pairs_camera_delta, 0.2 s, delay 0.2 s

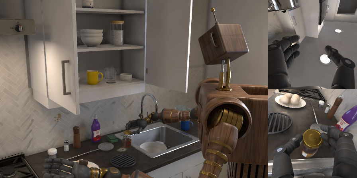R -31 316 2043, -84 43 -33, -52 -47 71, 45, tips 0 -34 145, 23 29 147, 0 29 147, -23 34 147. L -301 290 942, -92 -20 -33, 31 10 -94, 66, tips 0 42 145, 23 -41 146, 0 -41 146, -23 -41 146. Camera 918, 1 -97 -23

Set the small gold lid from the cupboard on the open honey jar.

R: position x=-7 y=+15 z=-1 rotation rx=+0.1 ry=+0.1 rz=+0.0 grip=-3 thumb thumb_x=+0 thumb_y=+3 thumb_z=+0 index index_x=+0 index_y=+0 index_z=+0 middle middle_x=+0 middle_y=+0 middle_z=+0 ring ring_x=+0 ring_y=-6 ring_z=-1 | L: position x=+1 y=+0 z=+0 grip=+1 thumb thumb_x=+0 thumb_y=+0 thumb_z=+0 index index_x=+0 index_y=-1 index_z=+0 middle middle_x=+0 middle_y=-1 middle_z=+0 ring ring_x=+0 ring_y=-1 ring_z=+0
